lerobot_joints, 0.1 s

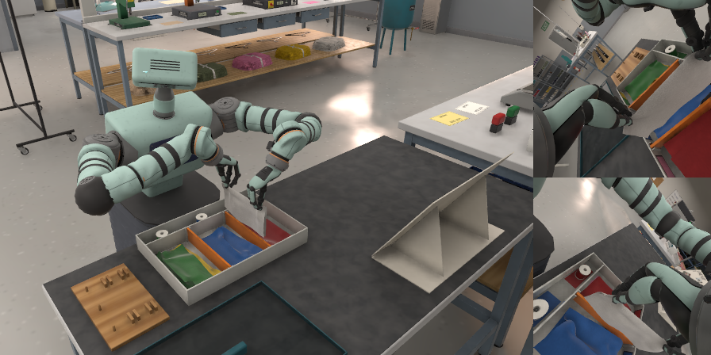R joints 101 51 -58 122 120 -75 27, 386 24 179, 0 0 -100, 2 100 0, 0, tips 11 37 105, 18 44 106, 3 46 104. L joints 97 48 -54 89 135 -88 -3, 534 21 180, 0 0 -100, 2 100 0, 0, tips 13 -36 105, 18 -45 105, 3 -41 105. Torso joints 146. Base. Camera 1327 -636 856, -66 57 -50, 66 76 0
{"right_j1.pos": 101.0, "right_j2.pos": 51.0, "right_j3.pos": -57.7, "right_j4.pos": 121.7, "right_j5.pos": 120.2, "right_j6.pos": -75.1, "right_j7.pos": 27.1, "right_grip.pos": 0, "right_thumb_x.pos": 11.3, "right_thumb_y.pos": 36.6, "right_thumb_z.pos": 105.2, "right_index_x.pos": 18.1, "right_index_y.pos": 43.6, "right_index_z.pos": 105.9, "right_middle_x.pos": 2.9, "right_middle_y.pos": 45.6, "right_middle_z.pos": 103.7, "left_j1.pos": 96.8, "left_j2.pos": 47.6, "left_j3.pos": -54.4, "left_j4.pos": 88.9, "left_j5.pos": 134.6, "left_j6.pos": -88.5, "left_j7.pos": -2.9, "left_grip.pos": 0, "left_thumb_x.pos": 12.6, "left_thumb_y.pos": -36.2, "left_thumb_z.pos": 105.1, "left_index_x.pos": 18.5, "left_index_y.pos": -44.9, "left_index_z.pos": 105.2, "left_middle_x.pos": 2.9, "left_middle_y.pos": -41.5, "left_middle_z.pos": 105.4, "t1.pos": 145.8, "forward.pos": 0.0, "left.pos": 0.0, "turn_left.pos": 0.0}

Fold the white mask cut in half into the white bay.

{"right_j1.pos": 101.0, "right_j2.pos": 51.0, "right_j3.pos": -57.7, "right_j4.pos": 121.7, "right_j5.pos": 120.2, "right_j6.pos": -75.1, "right_j7.pos": 27.2, "right_grip.pos": 0, "right_thumb_x.pos": 14.6, "right_thumb_y.pos": 59.2, "right_thumb_z.pos": 95.7, "right_index_x.pos": 15.9, "right_index_y.pos": 26.3, "right_index_z.pos": 98.4, "right_middle_x.pos": 3.3, "right_middle_y.pos": 41.9, "right_middle_z.pos": 101.9, "left_j1.pos": 96.8, "left_j2.pos": 47.6, "left_j3.pos": -54.4, "left_j4.pos": 88.9, "left_j5.pos": 134.6, "left_j6.pos": -88.5, "left_j7.pos": -2.9, "left_grip.pos": 0, "left_thumb_x.pos": 15.2, "left_thumb_y.pos": -57.7, "left_thumb_z.pos": 95.6, "left_index_x.pos": 16.8, "left_index_y.pos": -32.8, "left_index_z.pos": 99.6, "left_middle_x.pos": 4.2, "left_middle_y.pos": -34.3, "left_middle_z.pos": 102.0, "t1.pos": 145.8, "forward.pos": 0.0, "left.pos": -0.2, "turn_left.pos": 0.0}
